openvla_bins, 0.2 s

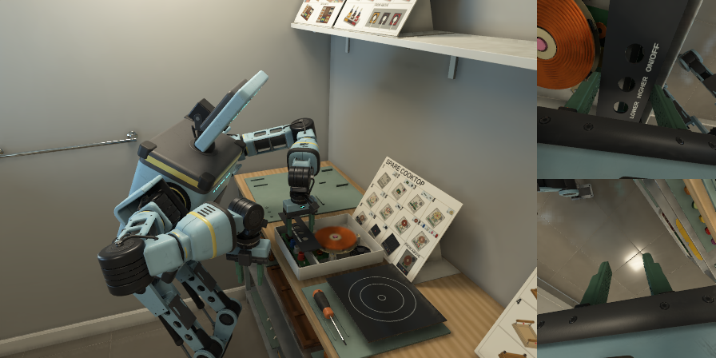R -49 273 1098, 4 90 43, 98 6 -21, 44. L 113 181 1418, 4 91 42, -96 15 -23, 69. Base. Camera 855, -4 -91 -42

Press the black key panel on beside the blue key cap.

128 128 128 128 128 128 102 119 140 106 128 128 128 134 128 128 128
